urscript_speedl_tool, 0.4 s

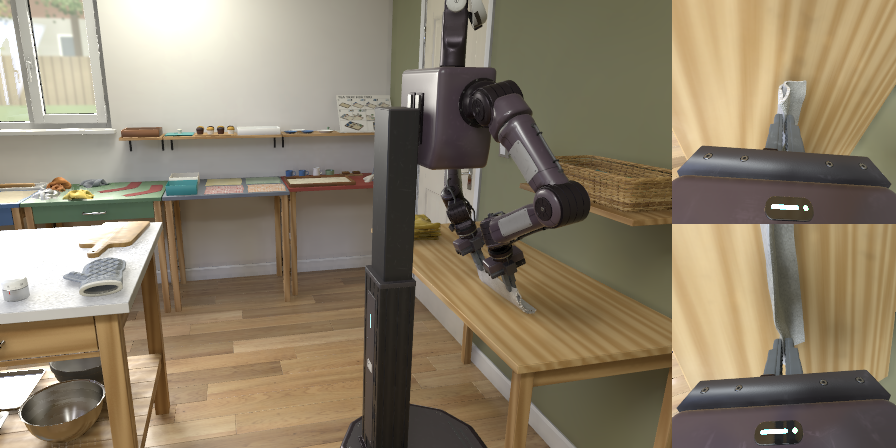R 536 592 1414, 38 90 22, 90 -41 14, 4. L 499 593 1591, 43 90 -4, 88 -41 24, 4. Base. Camera 676, 0 27 96, 100 0 0

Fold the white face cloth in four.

speedl(in_tool([-0.013, -0.080, 0.057, -0.15, 0.01, 0.00]), a=5) # right
rq_move(255) # right
speedl(in_tool([0.011, -0.079, 0.059, -0.14, -0.02, 0.00]), a=5) # left
rq_move(255) # left
set_base([0.000, 0.000, 0.000])
